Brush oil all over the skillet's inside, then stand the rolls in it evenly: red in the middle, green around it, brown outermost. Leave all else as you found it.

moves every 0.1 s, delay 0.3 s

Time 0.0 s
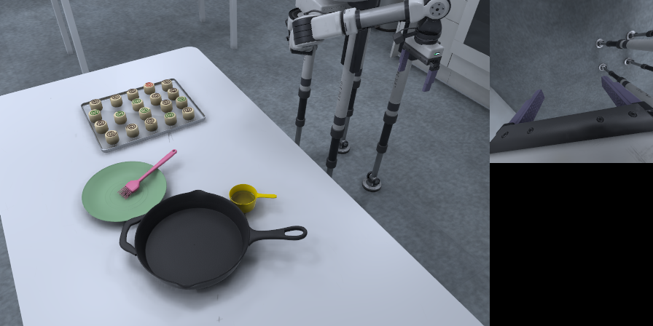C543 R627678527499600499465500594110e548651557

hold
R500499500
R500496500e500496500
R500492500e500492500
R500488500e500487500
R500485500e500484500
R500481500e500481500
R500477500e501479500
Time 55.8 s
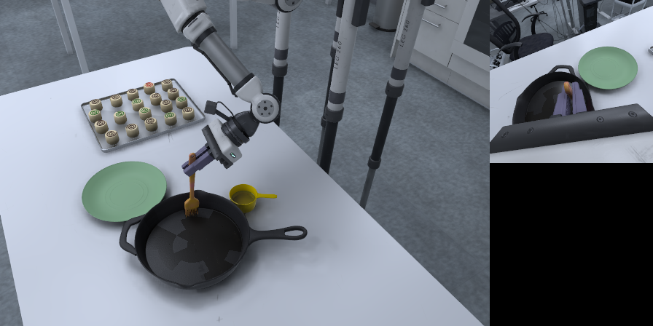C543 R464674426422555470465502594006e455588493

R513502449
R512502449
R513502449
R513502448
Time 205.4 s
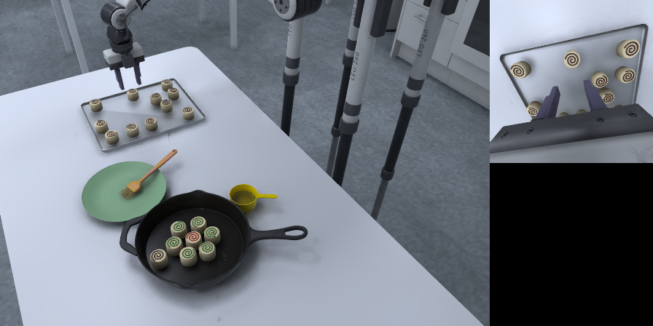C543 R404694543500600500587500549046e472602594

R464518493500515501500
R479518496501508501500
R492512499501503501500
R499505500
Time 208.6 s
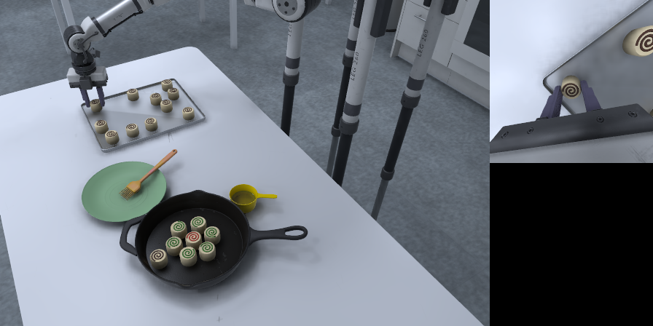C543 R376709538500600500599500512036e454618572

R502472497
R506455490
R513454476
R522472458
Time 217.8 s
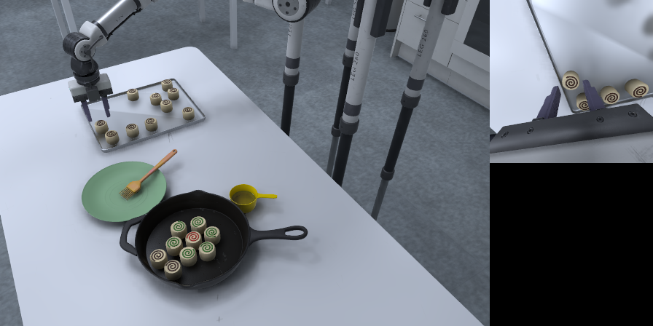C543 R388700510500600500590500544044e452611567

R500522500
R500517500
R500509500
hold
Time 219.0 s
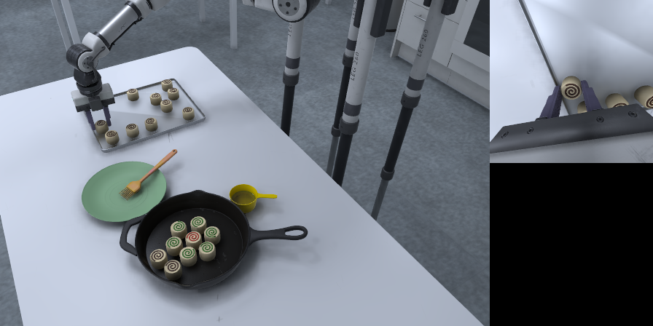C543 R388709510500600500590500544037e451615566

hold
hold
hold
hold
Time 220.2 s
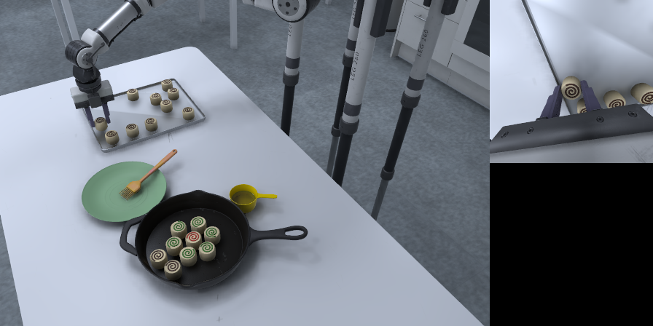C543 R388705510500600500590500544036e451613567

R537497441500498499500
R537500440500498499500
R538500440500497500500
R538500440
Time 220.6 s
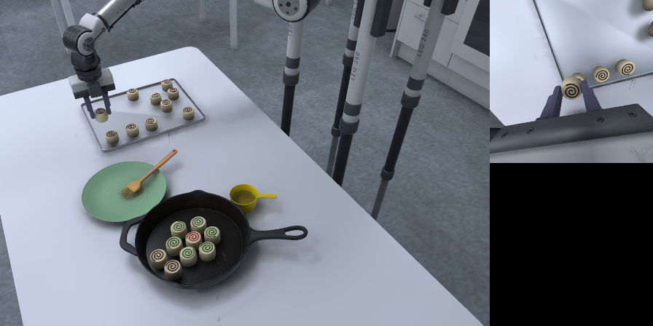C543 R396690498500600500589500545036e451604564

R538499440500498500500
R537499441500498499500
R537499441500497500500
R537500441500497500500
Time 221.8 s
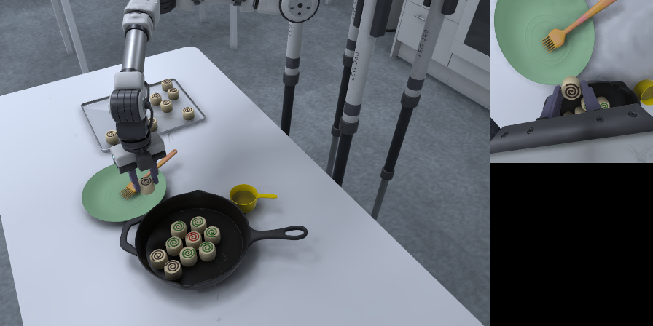C543 R441690425500600501584500554036e445605512

R537500440500497500500
R537502442
R532510450499498500500
R525518460
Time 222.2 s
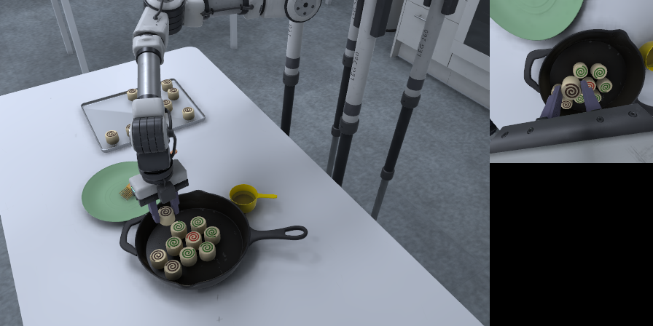C543 R456689401500600501583500556036e453608489

R513519477
R504512491
R499504499
hold
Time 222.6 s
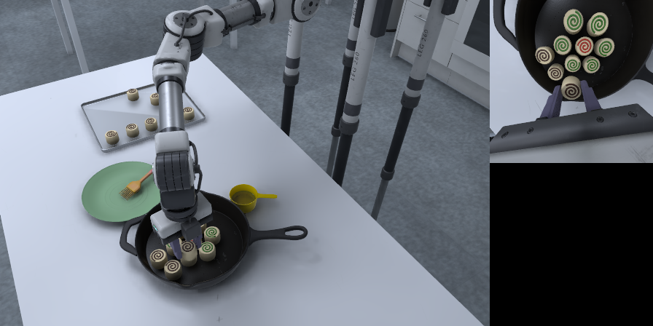C543 R470693381500600501581499559036e466614469

hold
R499511501
R498520502
R499527502
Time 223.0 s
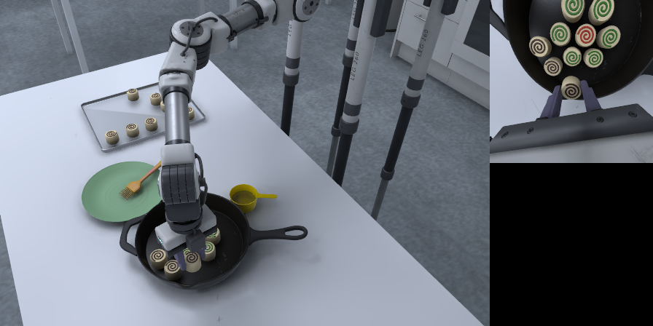C543 R471696378500600500581500559036e468616466

R499525500
R500521500
R499514500
hold
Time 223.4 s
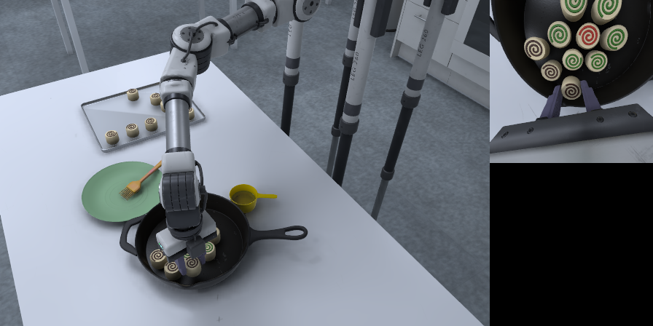C543 R470703379500600500581500559036e468620466

R500502500
hold
hold
R500500500500500500508
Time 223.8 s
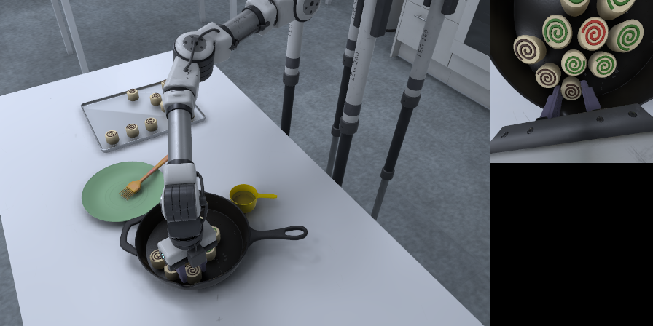C543 R470709379500600500581500559036e470623465

hold
hold
hold
hold
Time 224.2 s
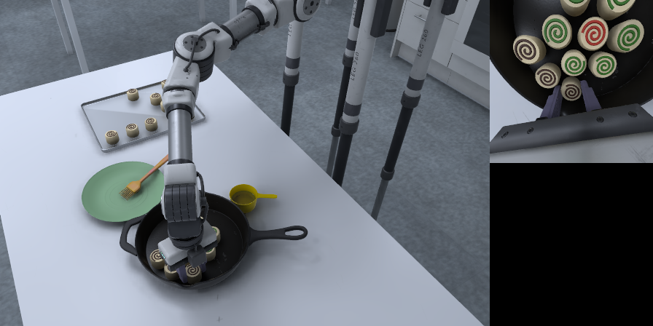C543 R470709379500600500581500559036e470623465

hold
hold
hold
hold
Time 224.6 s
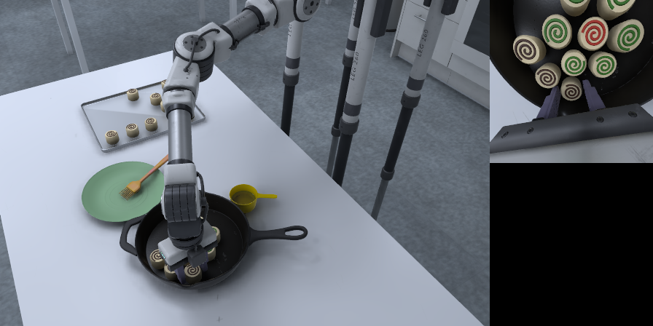C543 R470709379500600500581500559044e470623465

hold
hold
R500498500
R500486501
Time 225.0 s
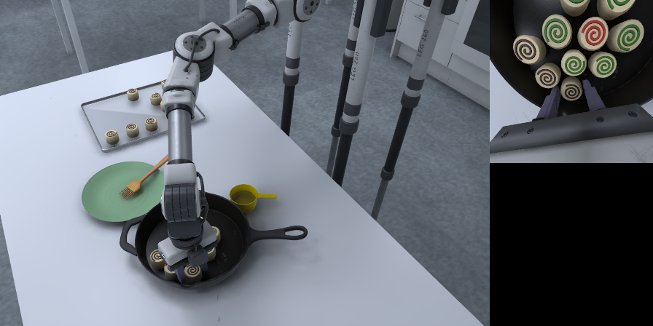C543 R470709379500600500581500559044e470623465

R500466502
R494458512
R486466531
R477482548
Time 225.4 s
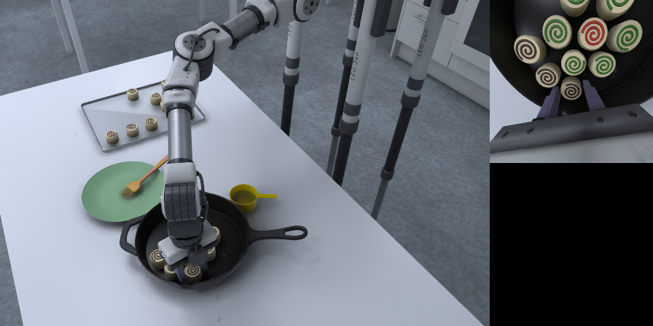C543 R470707379500600500581500559044e469622466

R474494557
R473499560
R473501560
R473501560
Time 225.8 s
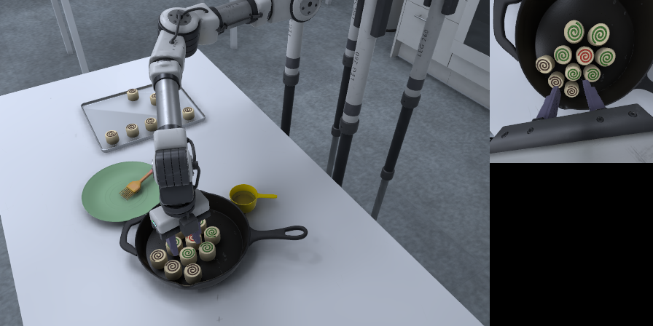C543 R465694389499600500581501559044e459612477

R473501560
R472501560
R472500560
R473501560
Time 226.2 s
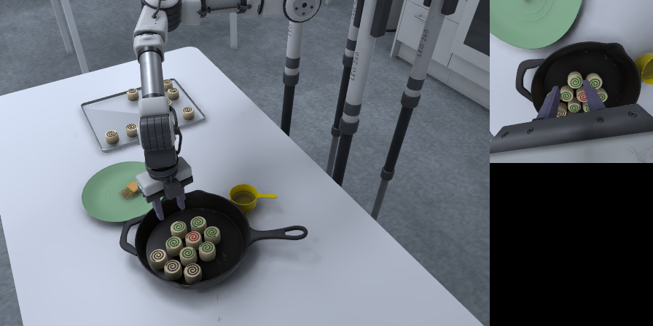C543 R455694413500600499581501559044e448608500

R473501560
R473500559
R473500559
R473500559
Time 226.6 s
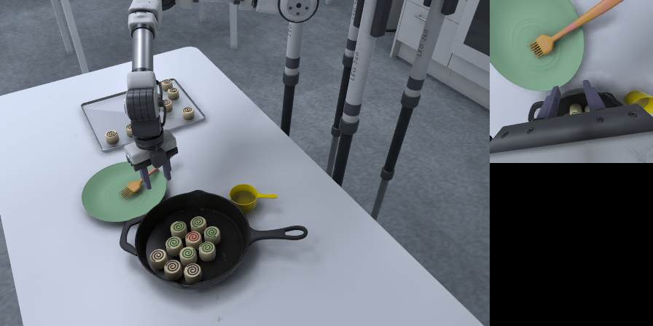C543 R444694438500600499581500559044e444604524

R473501560
R473500560
R473500560
R473500559
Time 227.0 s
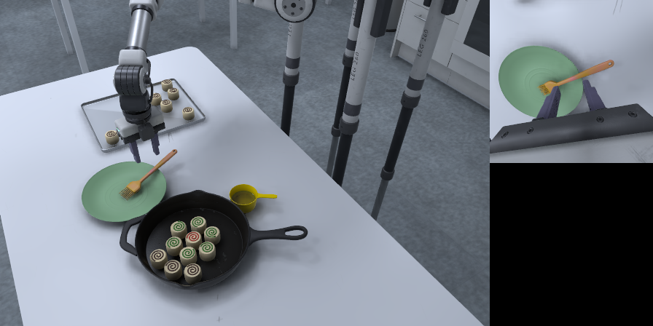C543 R433694462500600499581500559044e445602546

R473501559
R475506555
R479514547
R486518532
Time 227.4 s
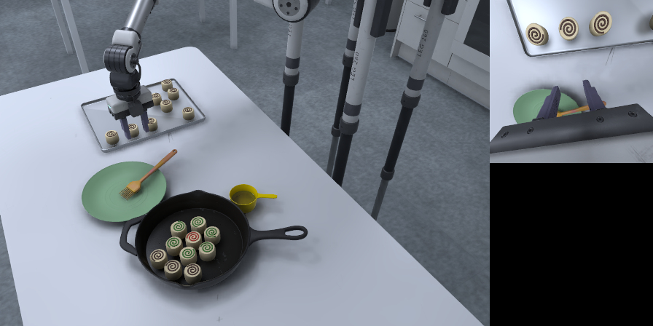C543 R422694486500600500581500559044e451600565

R493515515
R497508504
hold
hold
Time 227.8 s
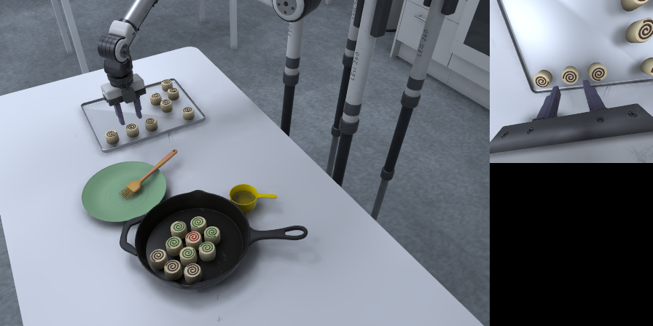C543 R413698505501600500581500559044e457602575

hold
R508487511500500501503
R517476523
R525479537
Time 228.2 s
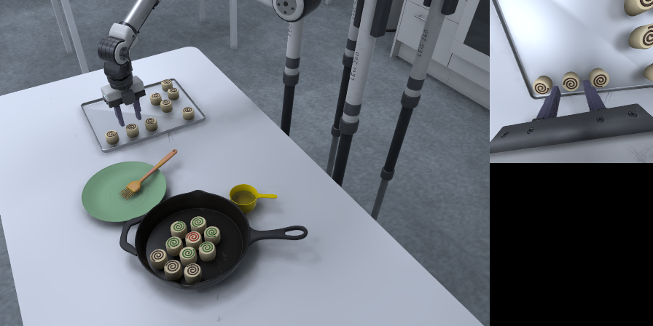C543 R413700506501600500581500559044e457603576

R530492543
R532501547
R532503546
R527510539
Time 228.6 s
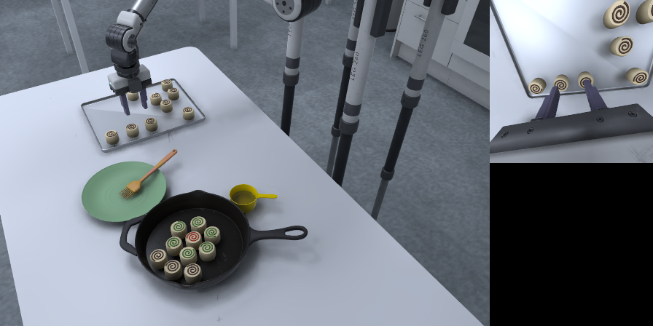C543 R418694514499600500581501559047e463597584

R521518531
R512518517
R505512506
R500505500
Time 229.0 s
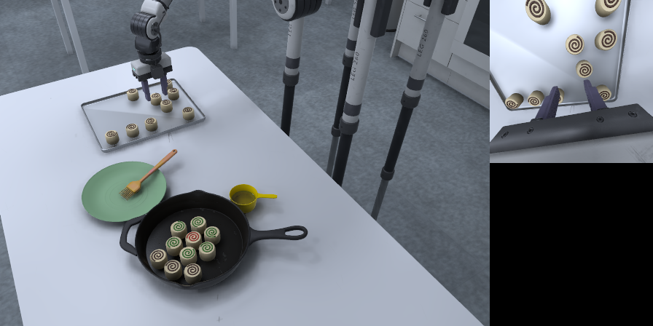C543 R431695532499600500581501559047e478594597

hold
hold
hold
R490496511
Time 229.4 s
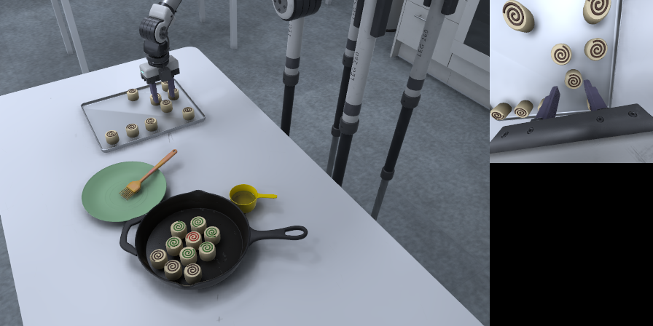C543 R434700536500600500581501559047e480596600

R481494522
R477495527
R480498522
R487502514
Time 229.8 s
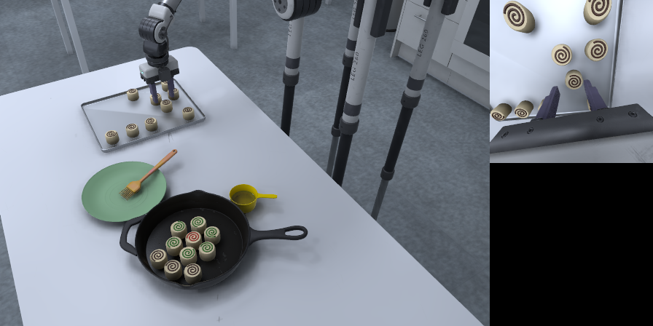C543 R433700537500600500581500559047e481596600

R495505506
R500505501
hold
hold
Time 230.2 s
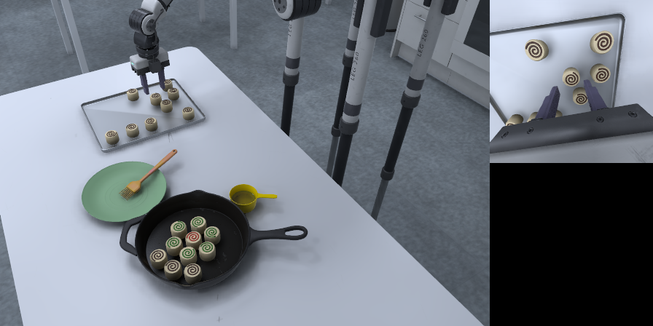C543 R425699546500600500581500559047e482596601

hold
R514497508
R527494516
R534495521501500500500
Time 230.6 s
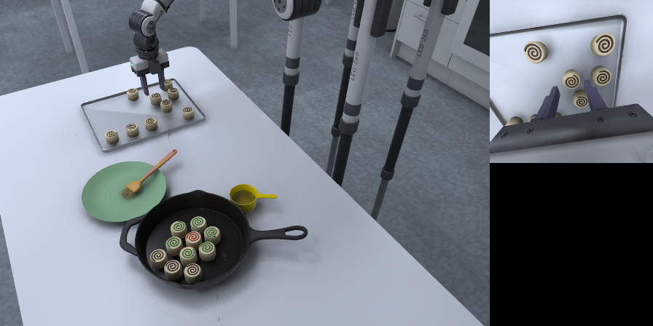C543 R425700547500600500581500559047e482597601

R530499518
R519504511
R507506504
R501504501
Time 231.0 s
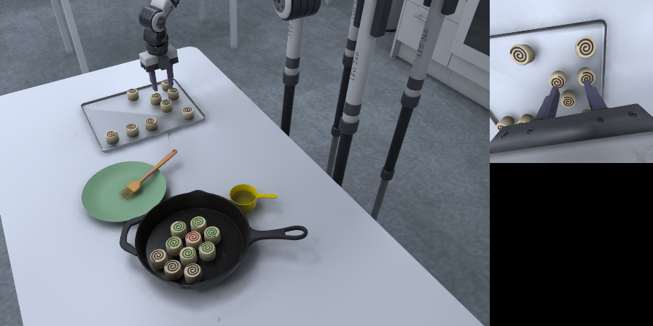C543 R433699552499600500581500559047e490593605

R500502500
hold
hold
R500510501
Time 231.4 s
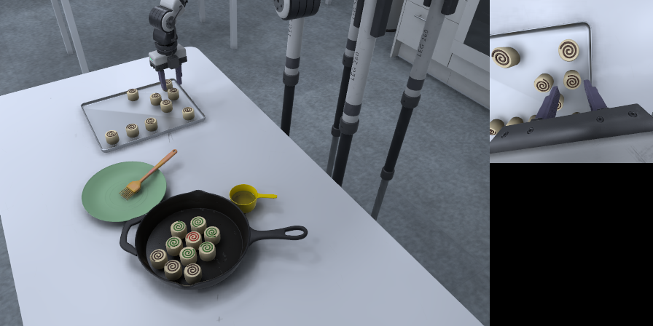C543 R438700554500600500581500559047e494593607

R500520502
R501522502
R500516501
R500509500
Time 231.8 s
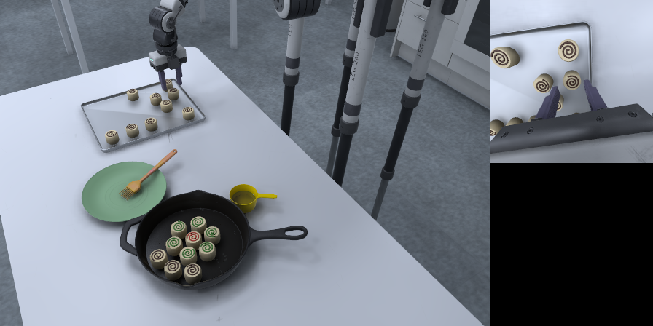C543 R438701555500600501581500559047e493593607

hold
hold
hold
hold
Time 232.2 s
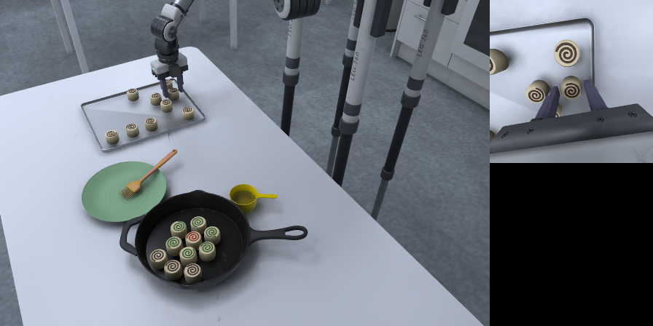C543 R438709555500600500581500559047e491598607

R500500501500500500489
hold
hold
hold
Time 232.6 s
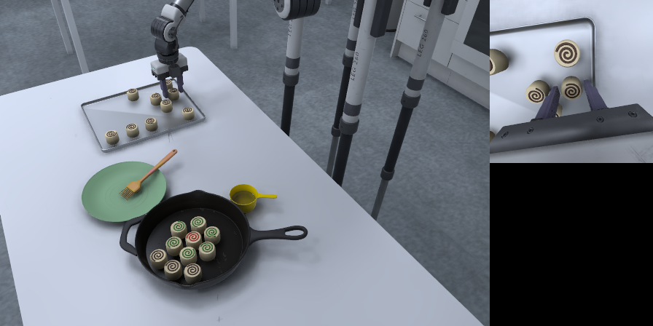C543 R438709555500600500581500559047e491598607

hold
hold
hold
hold
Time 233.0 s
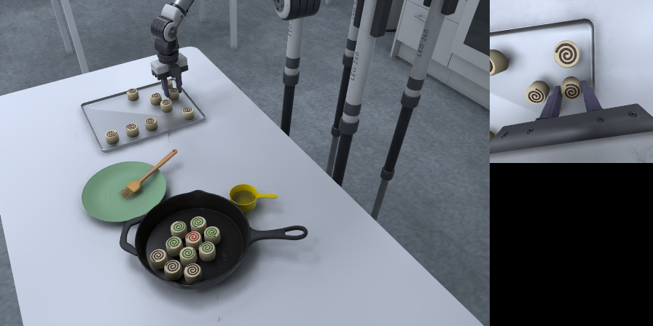C543 R438709555500600500581500559036e491598607

hold
hold
hold
R500498500
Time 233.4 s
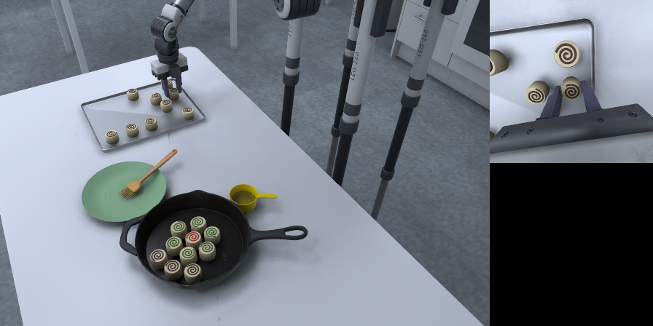C543 R438709555500600500581500559036e491598607

R500496500
R500489500
R500481498
R501463492499499500500
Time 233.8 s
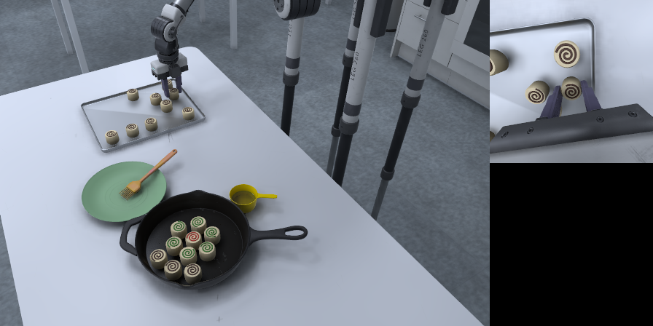C543 R438708555500600500581500559036e492598607

R502452481499498500500
R504462462500497500500
R506483443500495499500
R507497432500494499500
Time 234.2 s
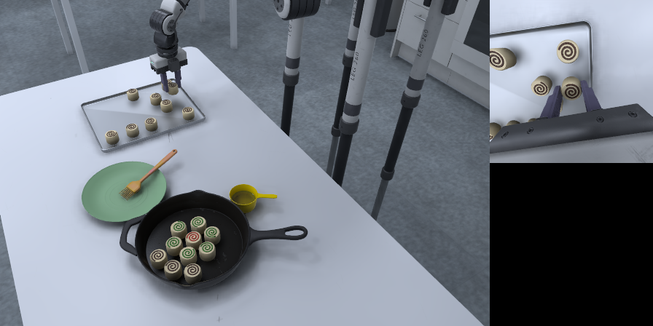C543 R438700554500600500581500559036e493592607

R507499431500494500500
R509499432500494500500
R511500432500494500500
R513500432500494500500
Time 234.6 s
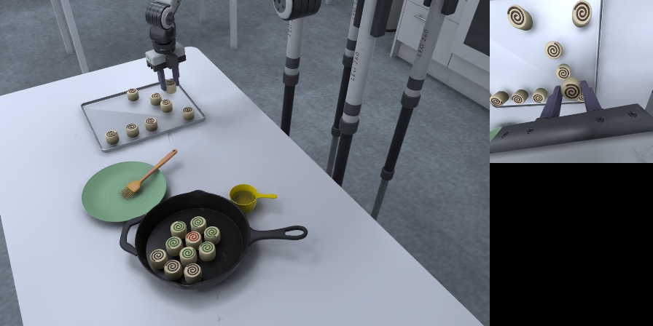C543 R440690534500600500577500564036e484587600

R515500433500495500500
R518499434499495500500
R519499434499494500500
R519499434500494500500
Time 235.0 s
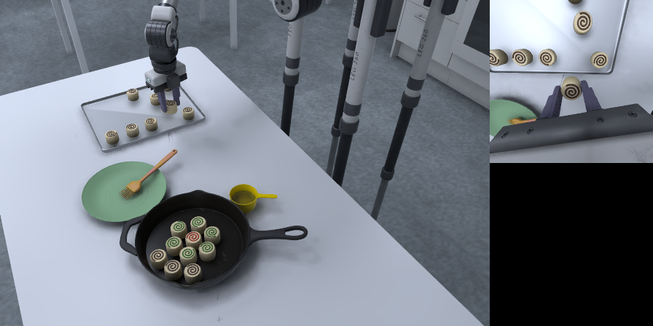C543 R444690507500600501571500570036e466589584

R519500434500494500500e473513441
R520500434499494500500e478515440
R520499435499494500500
R520499434500494500500
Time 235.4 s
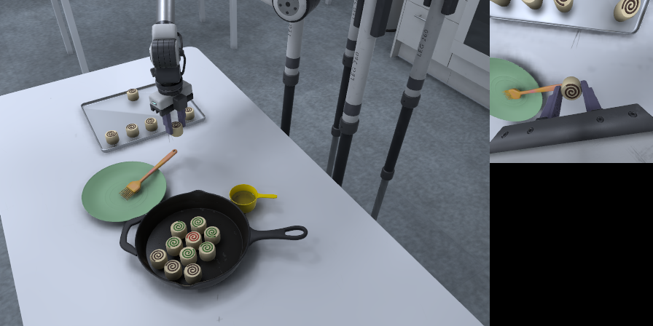C543 R452690480500600501566500575036e452593562

R520499434500494500500
R520499434499494500500
R520499435499495500500
R520499435499495500500
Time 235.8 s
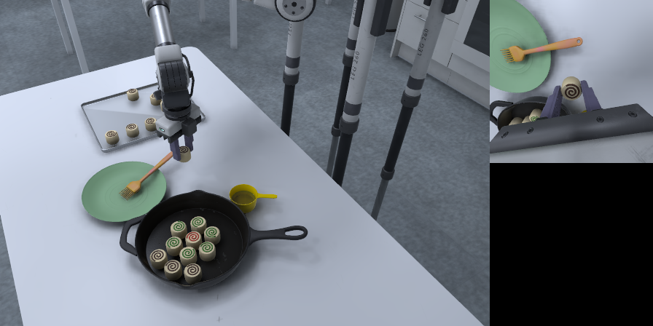C543 R460690454500600501559500581036e445598537

R520499434500494500500
R520499434500494500500
R520499435499494500500
R520500435499494500500
